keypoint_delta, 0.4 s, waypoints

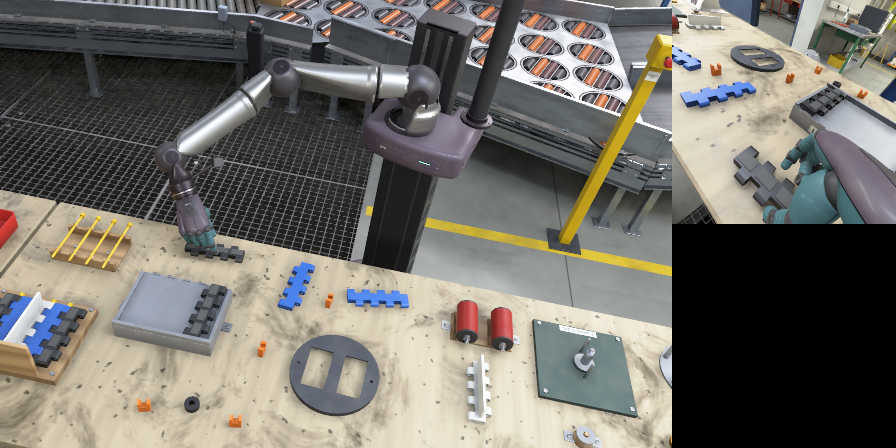R -189 1123 1088, 34 94 8, 24 0 -97, 30, tips 15 15 124, 16 78 125, 6 43 74, -10 41 66, -21 39 59. Base. Camera 1163, 8 68 73, 99 -11 0

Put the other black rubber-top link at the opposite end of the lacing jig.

R501516497500501491496501505t500507500i500494500m500500500r500500500l501500500 B500500500
